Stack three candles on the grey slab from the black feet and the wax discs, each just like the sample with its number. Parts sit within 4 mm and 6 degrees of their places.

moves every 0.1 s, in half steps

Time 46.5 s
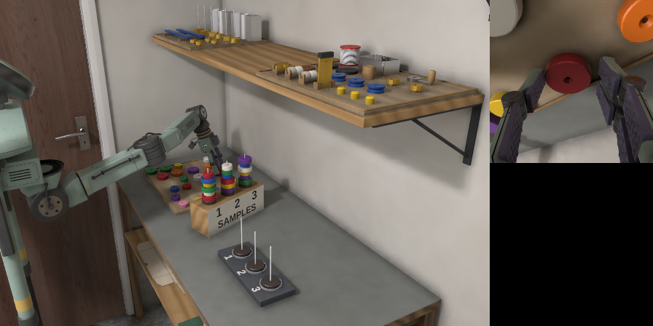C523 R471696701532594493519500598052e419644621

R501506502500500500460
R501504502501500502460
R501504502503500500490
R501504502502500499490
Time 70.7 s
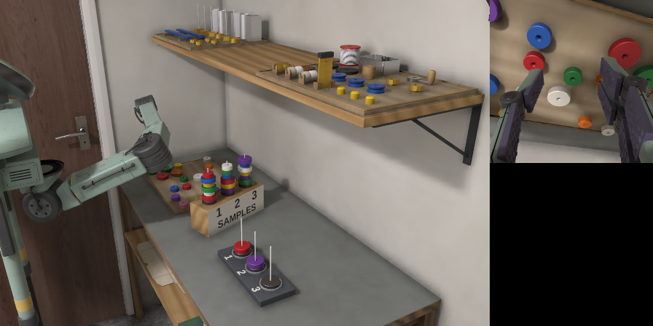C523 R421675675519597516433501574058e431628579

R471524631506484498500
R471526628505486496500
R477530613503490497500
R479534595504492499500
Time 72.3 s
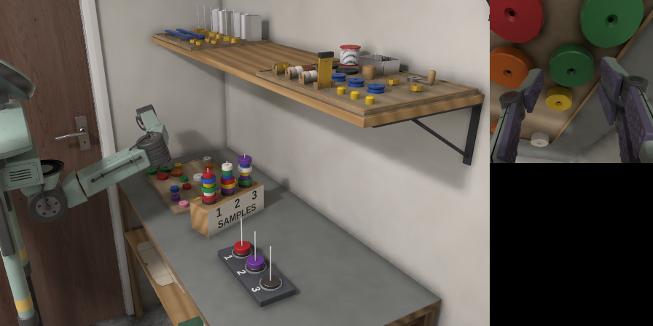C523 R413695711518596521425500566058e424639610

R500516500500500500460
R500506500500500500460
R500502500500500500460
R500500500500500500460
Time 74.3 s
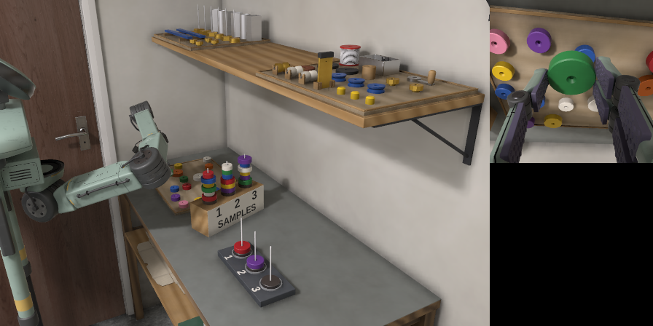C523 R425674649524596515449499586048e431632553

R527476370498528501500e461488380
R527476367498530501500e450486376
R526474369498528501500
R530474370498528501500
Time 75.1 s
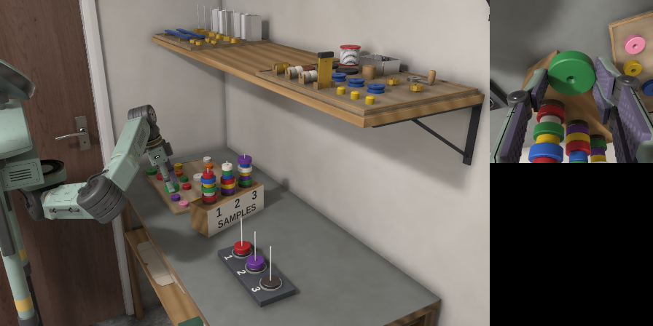C523 R439664595527596504488499599048e408633508

R559482379498530501500e419482438
R569484384499528498500e434486454
R576484386499530498500e453498467
R581486389499528498500
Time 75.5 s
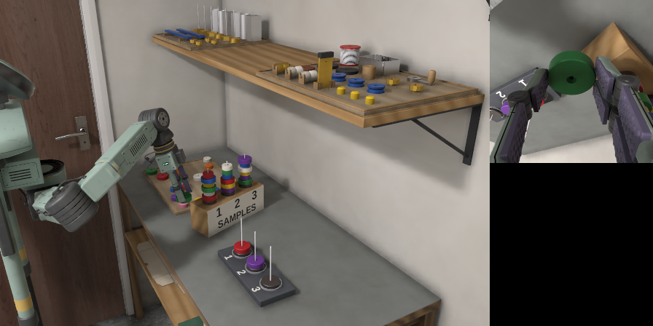C523 R453660571527596498509499600048e395631498

R585490397499528498500
R590490403499526498500
R593492406499526498500
R597494407499524498500
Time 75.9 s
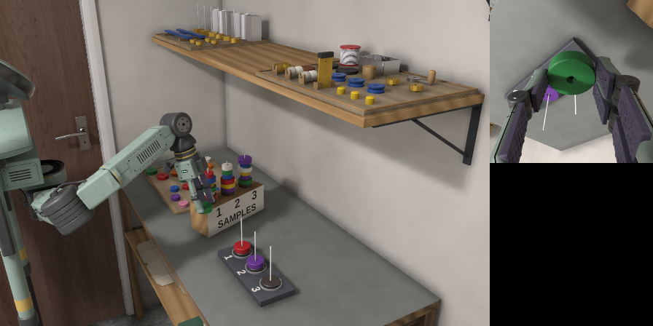C523 R471658550525596493527500596048e394632497

R603494408499524498500
R601496412497522497500
R601496409497520497500
R601498409497518497500
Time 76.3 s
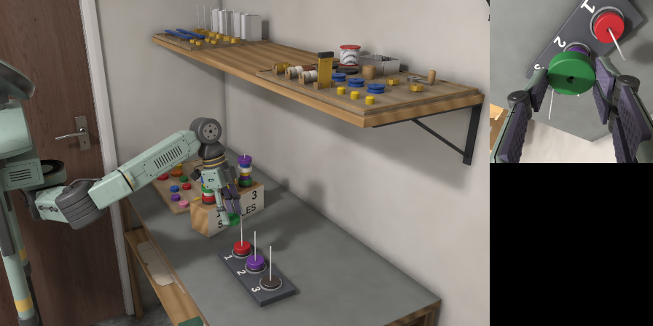C523 R492657530524597489543500591048e401631502

R599502413500516497500
R590508424499512496500
R574514436497510497500
R554514453
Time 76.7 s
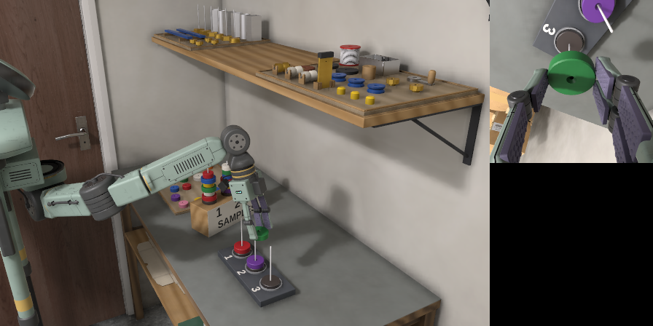C523 R510659513523597487551500586048e412632513

R536512471
R521506487
R509504498
hold
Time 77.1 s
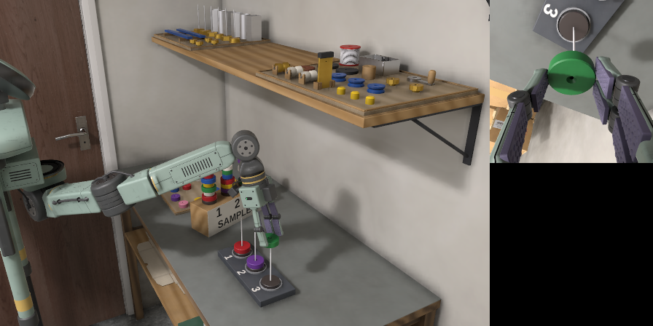C523 R515660509523596486552500586048e416633517

hold
R504508502
R507516505
R505520503
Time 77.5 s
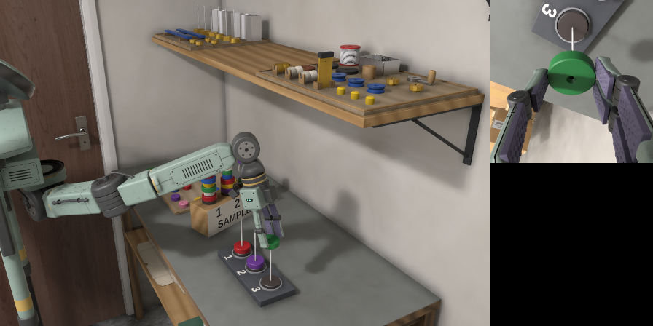C523 R516662509523596486552500586048e416633517

R501524502
R500536500
R500550500
R500562500
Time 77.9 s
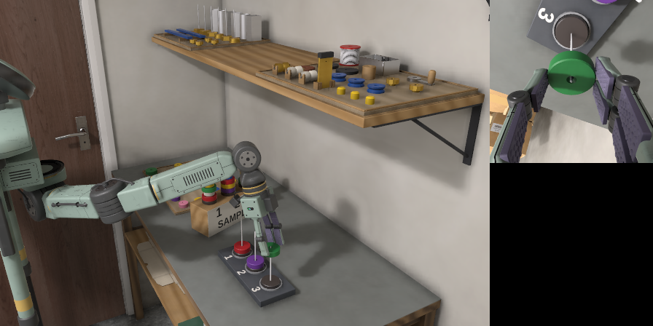C523 R516669510523596486552500586048e415637514

R500568500
R500570500
R500568500
R499560498
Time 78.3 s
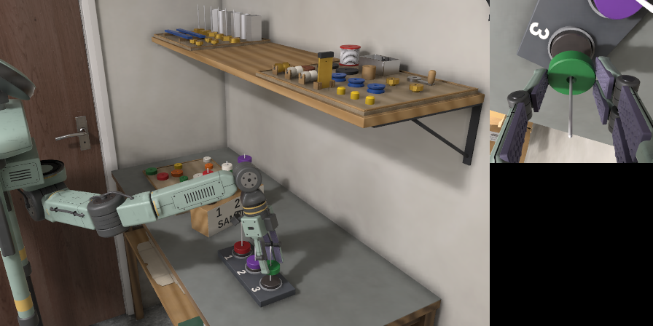C523 R516684510523596486552500586048e414644509

R500548500
R500526500
R500512500500500500510
hold
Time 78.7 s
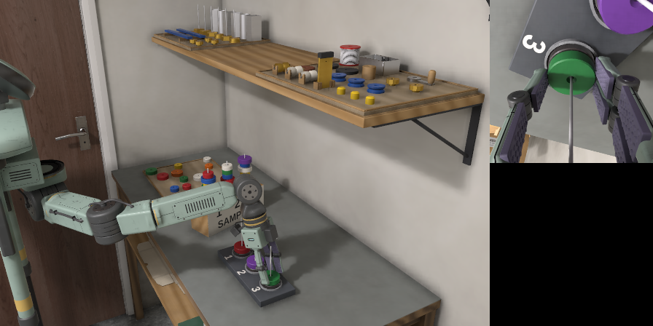C523 R516690510523596486552500586048e413648508

R500500500
hold
hold
hold
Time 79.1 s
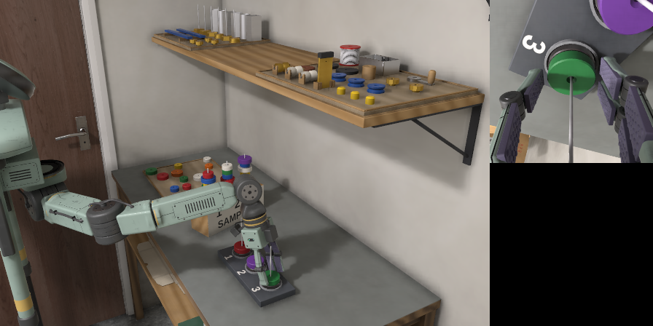C523 R516690510523596486552500586058e413648508

R500480500
R500454500
R498418501
R494394505500500500488
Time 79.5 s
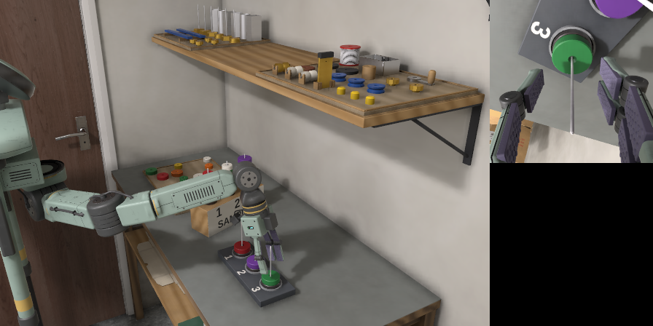C523 R516678510524596486552500586058e414643510

R476386521500502500500
R452392536500504500500
R424418556500506500500e458462470
R406452566500506500500
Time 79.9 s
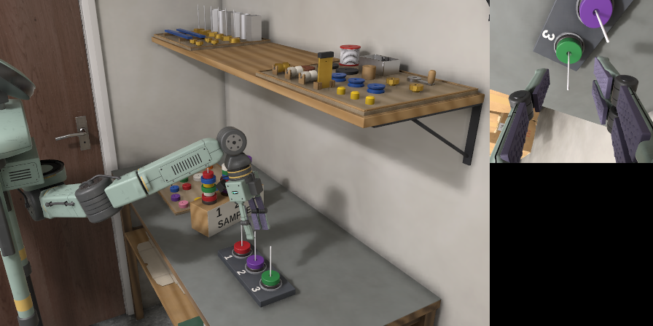C523 R504659519524596485554500584046e409632509

R394476576500506500500
R391490579500506503500
R389496583500506503500
R392498581503508503500
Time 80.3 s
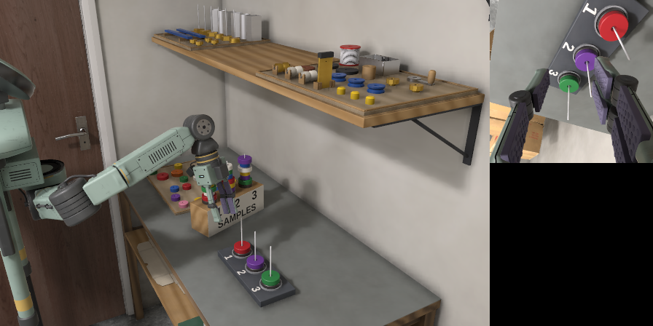C523 R482656535524596483558500582046e397629500

R391498582503508503500
R391498582503508503500
R395498586503508503500
R400500592503508503500e501488507
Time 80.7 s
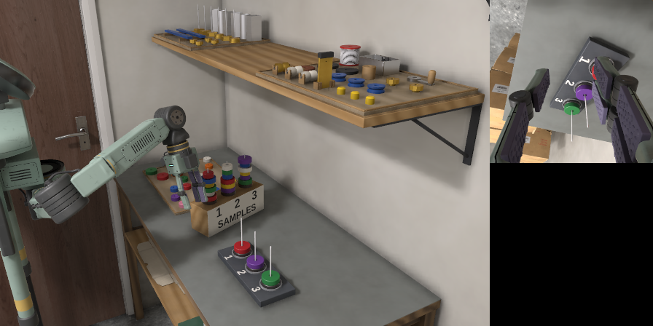C523 R460655553523596483562499578046e391625498

R412506600500508503500e523490520
R422512611500508503500e546494534
R437516619501508502500e558486551
R451520623503508503500
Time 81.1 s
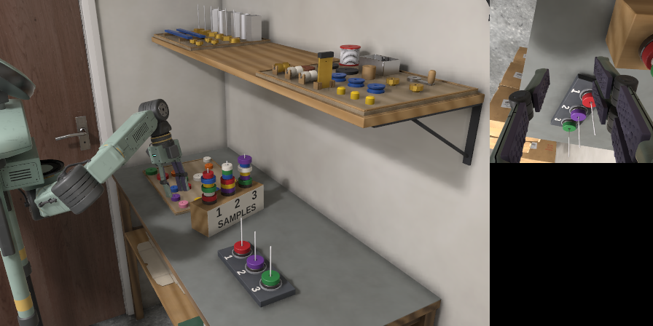C523 R445657576522596481566500575046e398623505

R467526627503508503500
R481532633501508502500
R501536635501506502500
R514536631503506500500e576504614
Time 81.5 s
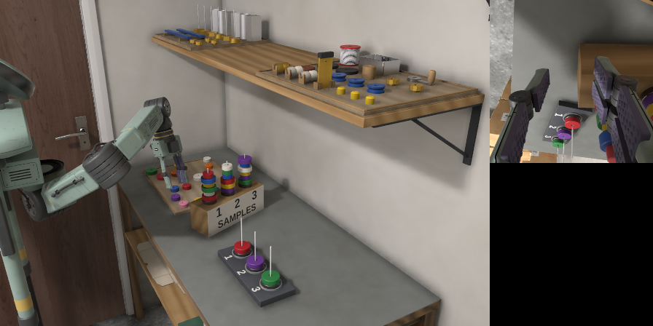C523 R443664603519596479570501571046e412616524

R525538626503506500500e577528616
R532540628503508500500e568530621
R535540626502506499500
R535542626503506497500
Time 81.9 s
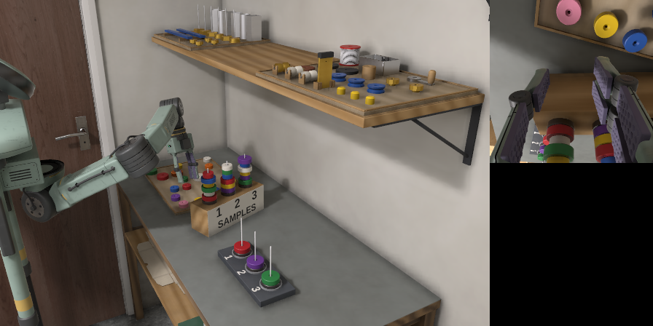C523 R449671629518596478574501567046e425620549

R537542627503506497500
R538542626502504499500
R537540624502504499500
R538542623
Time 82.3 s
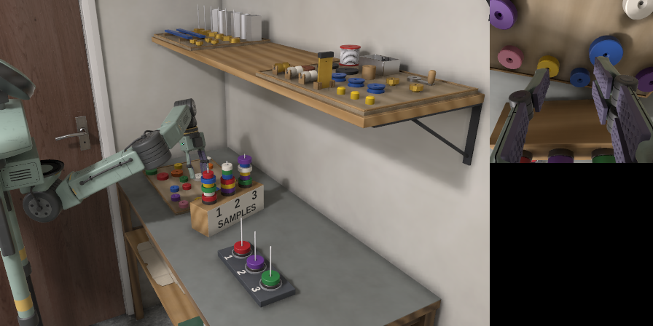C523 R457680655517596478577502564046e430626576

R534538611503502497500e491528614
R529532594503502497500e485524598
R522524571
R515518545
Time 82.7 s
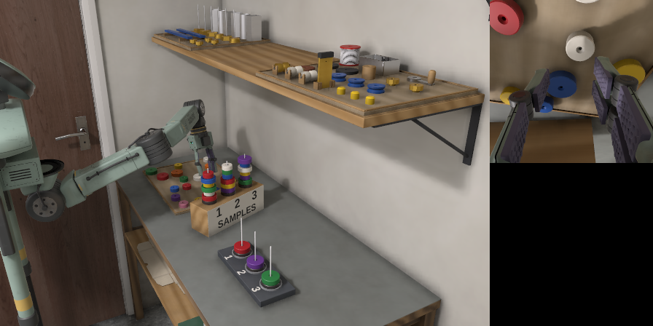C523 R462685672517596478578501563046e428632598

R507510523
hold
hold
hold
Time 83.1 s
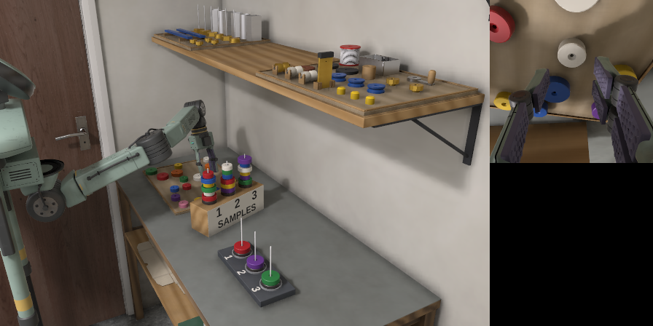C523 R463686674517596479577500563046e427633600

R501518502
R501538502
R500550500
R500546500
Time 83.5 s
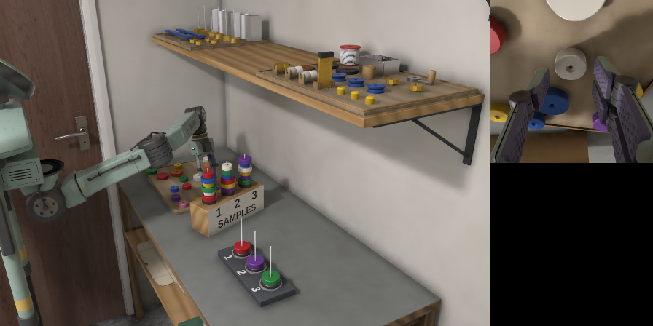C523 R463694674517596479578500563046e428636600

R500530500
R500514500500500500460
R500504500500500500460
R500502500500500500460
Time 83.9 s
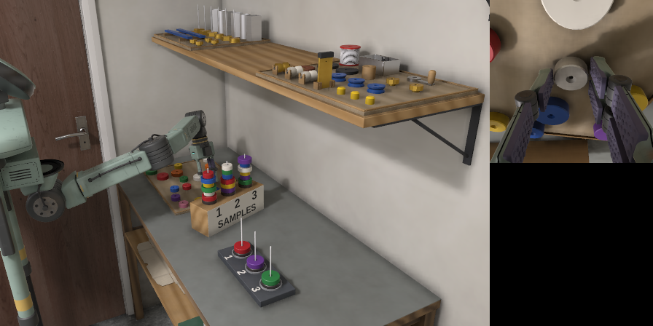C523 R463697674517596479578500563035e429638600

R500500500500500500462
hold
hold
R500498500
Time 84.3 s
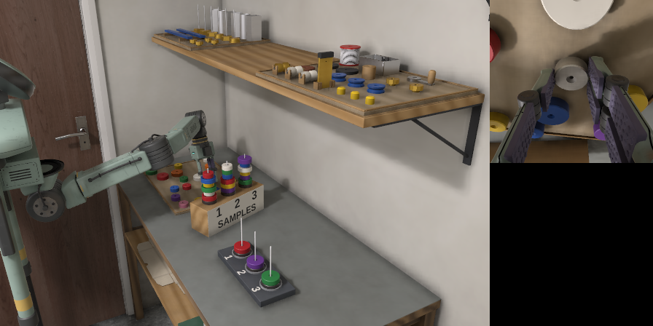C523 R463697674517596479578500563034e429638600

R500482500
R496460493
R486442462
R474436427500498500500
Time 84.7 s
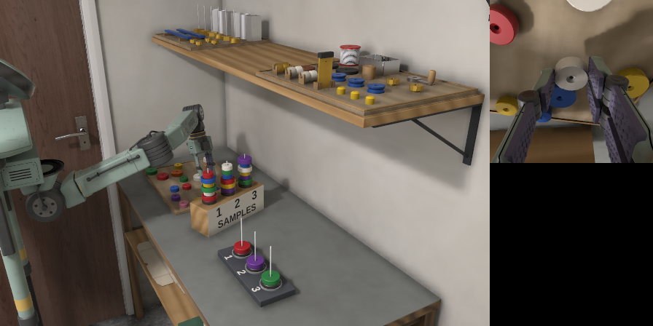C523 R461688669518596479577499564034e429634597

R466442397500496500500
R460452384498496501500
R457462378497496503500
R456464379498496504500
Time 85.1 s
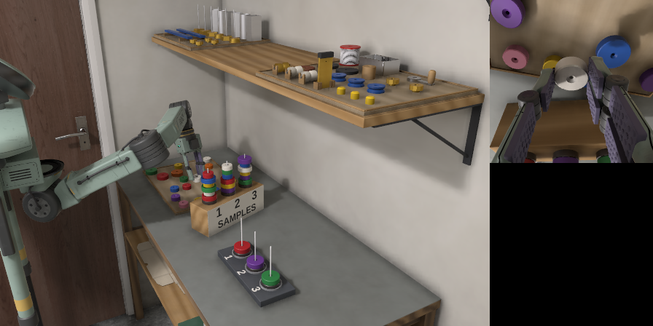C523 R452678646519596480575499566034e429624572

R454464378498494504500
R456464379497494503500
R457464375497494503500e477508379
R460464373498494501500e474522379
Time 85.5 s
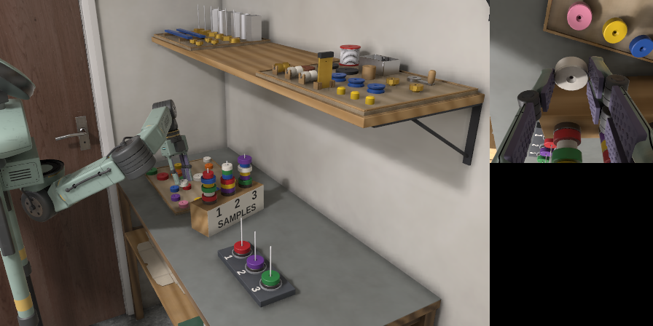C523 R443671620520596481571499570034e424620545

R472466373498494501500e460516381
R479466372497494503500e437496382
R492468369497492503500e431504385
R511472373498492501500e435518395
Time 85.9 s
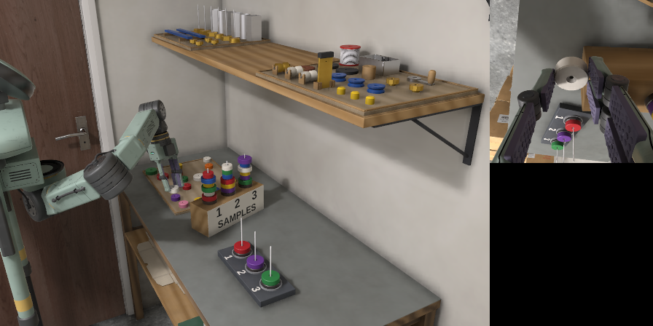C523 R440664594521596482567499574034e413622521

R538476376498492501500e441530408
R560480384498494501500e444520430
R586486401498494501500e463518455
R604492415498494501500
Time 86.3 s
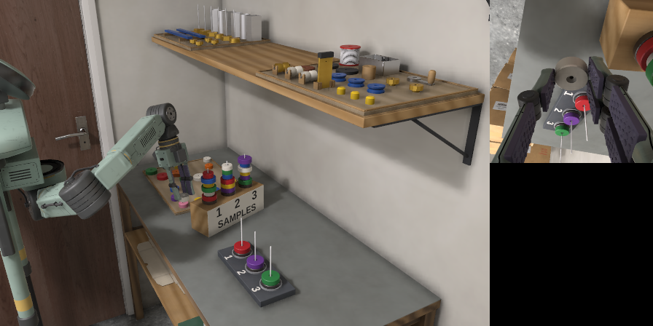C523 R454660572520596483564500577034e402627505

R613498428499494498500
R619500433499494498500
R620500437499494496500
R617500440499494496500
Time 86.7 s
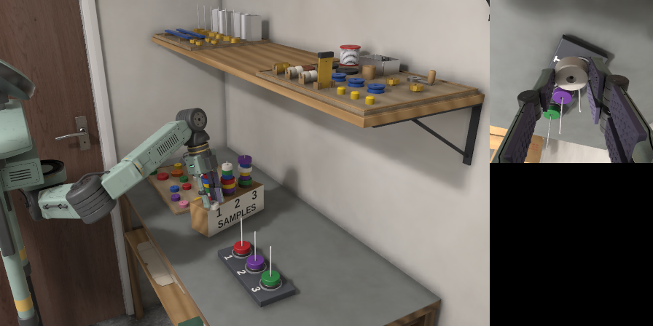C523 R478660558521596484560500580034e405630506

R606500445
R590500454499496498500
R566500466
R544500477
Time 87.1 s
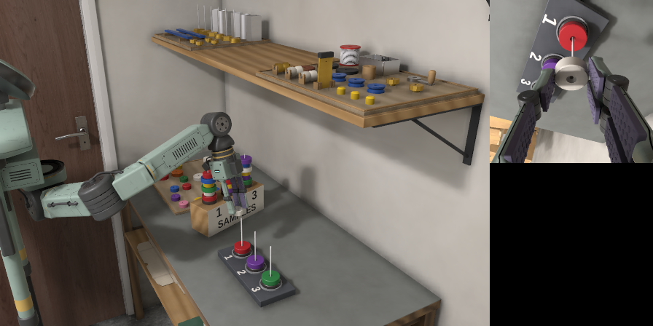C523 R494660549521596484559501581034e410631511

R524500487
hold
hold
hold
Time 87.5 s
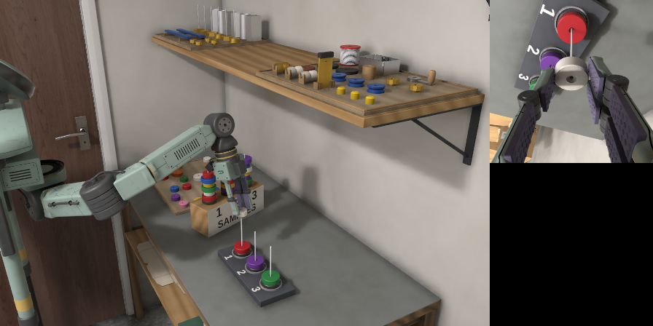C523 R496660548522596484558500581034e411632512

R502510499
R502520499
R502528499
R500530500
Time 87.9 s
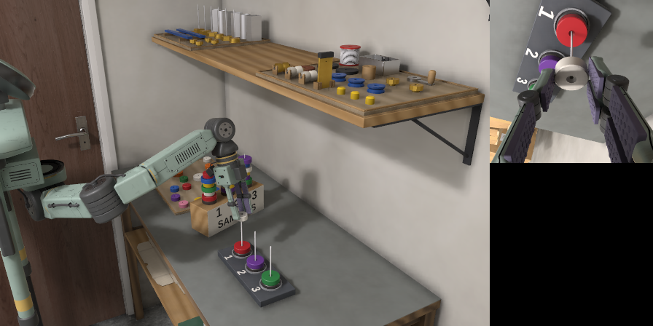C523 R497664548522596484559500581034e411633511

R500546500
R500562500
R500574500
R500574500
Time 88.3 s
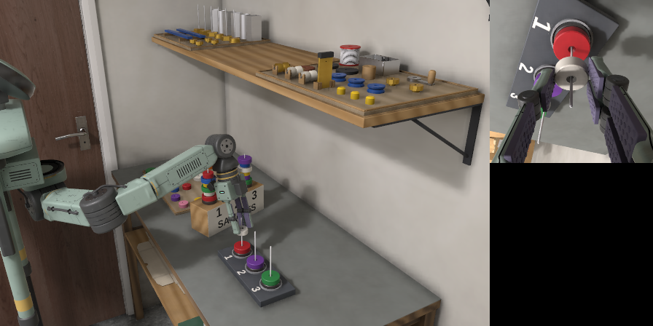C523 R497677547522596484559500581034e411639508

R500562500
R500550500
R500530500
R500514500500500500510
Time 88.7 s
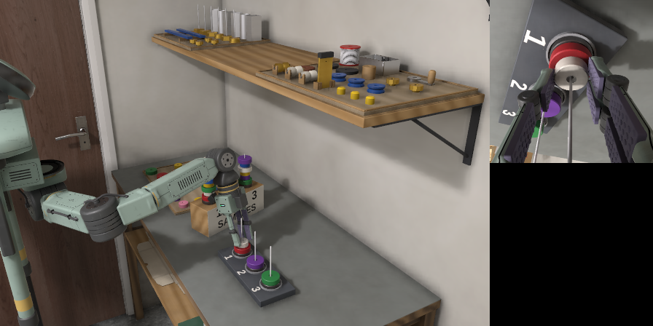C523 R497686548522596484559500581034e411644506

hold
hold
hold
hold
hold
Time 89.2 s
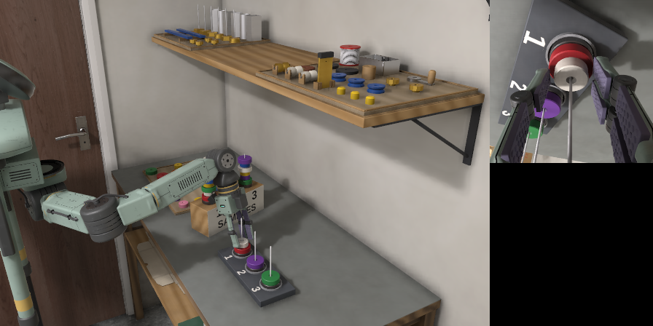C523 R497686548522596484559500581044e411644506

R487488509
R469474519
R438458530e478482484
R414450532500498500516e465468478
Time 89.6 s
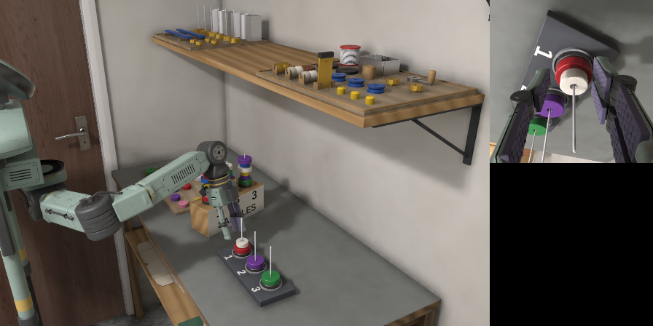C523 R488680552523596484558500581044e408642505

R394446534e456460474
R383446533501496502500e451458474
R380448533501496502500e452466475
R379448531500494503500e456470480
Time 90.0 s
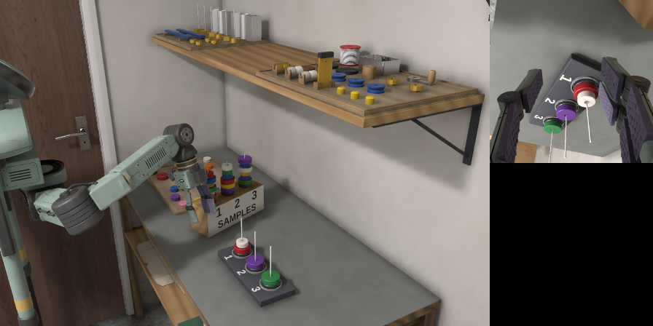C523 R464669559524596485556499583060e398634499

R383452539500494503500
R389456552500494503500
R410466576500494503500
R435478602500494503500
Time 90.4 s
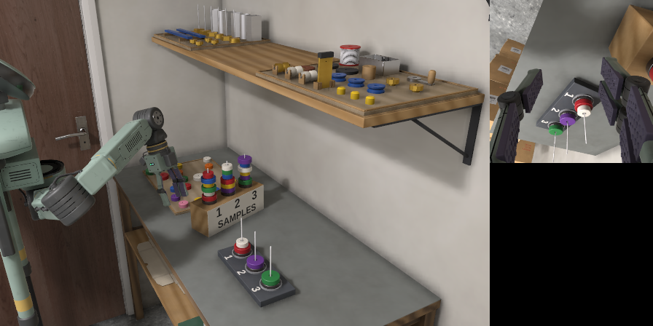C523 R443661572525596485552500585060e394627499

R469496623500494503500
R503510628501494502500
R527522631503492503500
R541528623501492502500
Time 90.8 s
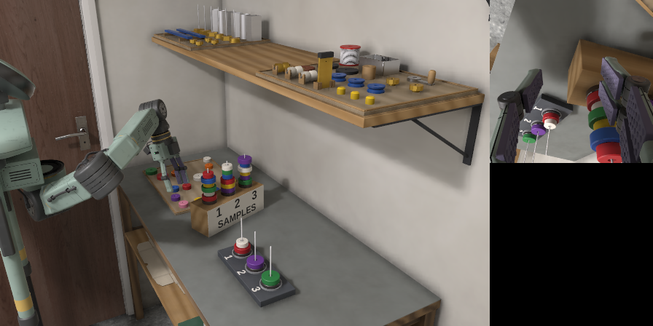C523 R444663598524596486548501588060e408619517

R551532620503492500500
R559532619502492499500e572522604
R560534617502492499500e572542607
R559536616502492499500e559540607
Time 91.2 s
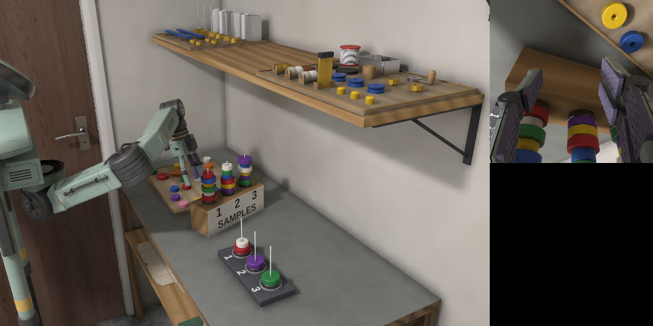C523 R456670623524596487544501590060e423623539

R560536617503492497500
R560534615503492497500
R563534618502492499500
R562534616502494499500
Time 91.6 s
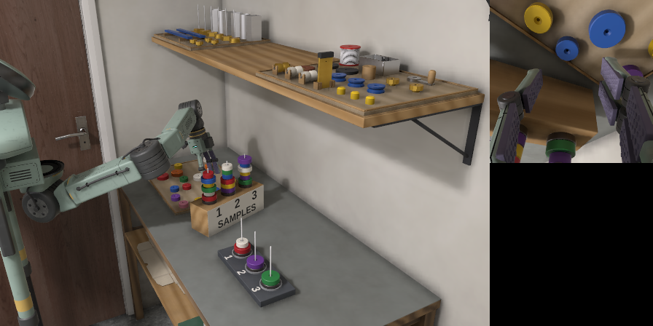C523 R468677647524596488539501592060e431628563

R560534617503494497500
R559534613502494496500
R554532601
R547528587502496496500
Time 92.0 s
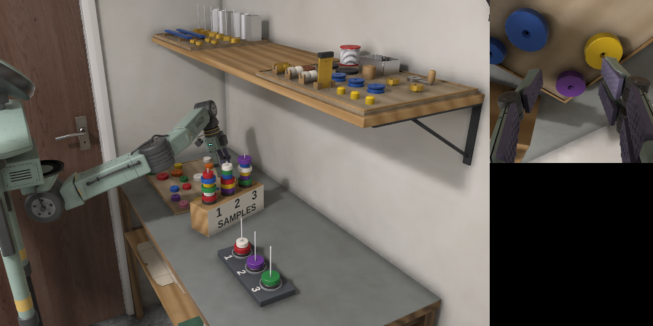C523 R480684669524596489537501593060e431635590

R534520563
R523512541
R513508521
hold
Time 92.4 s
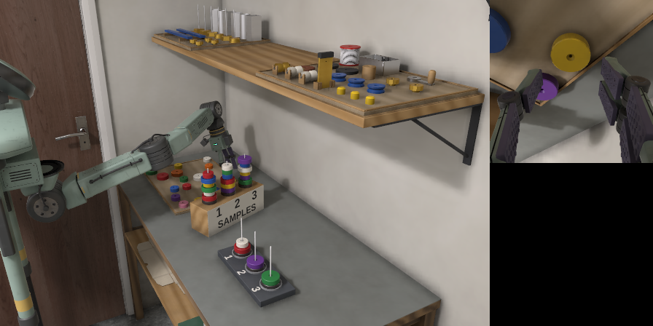C523 R484686676526596490536500593060e428639602

hold
R500498500500500500500
hold
hold
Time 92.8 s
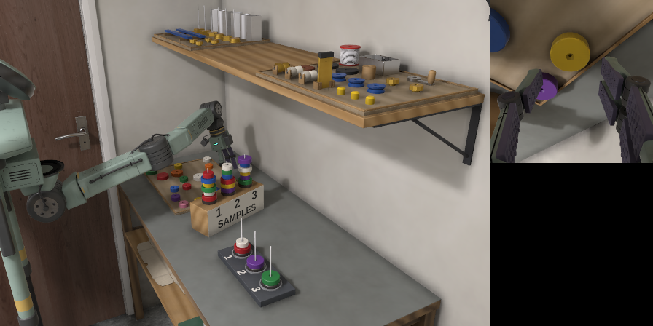C523 R484686676526596490536500593060e428639602

R500518500
R499538498
R500548497
R500544497
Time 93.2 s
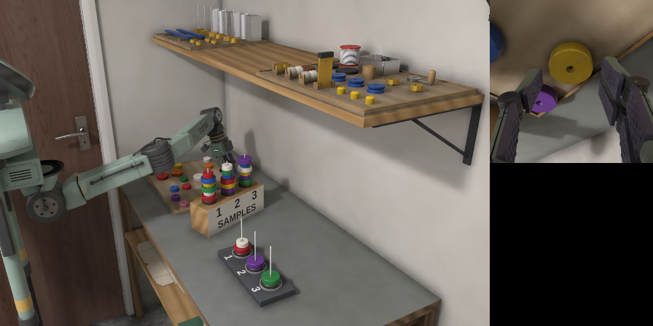C523 R484694676526596490536500593060e429642601

R500530500
R498516501500500500460
R500506500500500500460
R500502500500500500460
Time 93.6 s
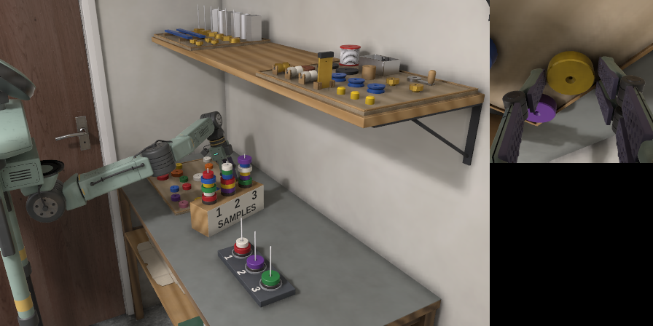C523 R484697676526596490536500593050e430643600

R500500500500500500460
R500500500500500500490
R500500500500500500490
R500496500500500500490
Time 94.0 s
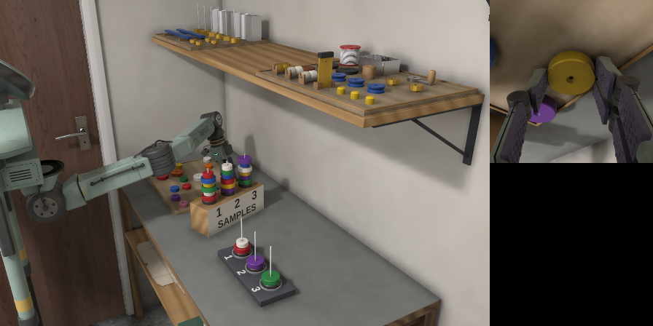C523 R484697676526596490536500593048e430643600

R500480500
R495460494
R477440467
R458432436e511442416
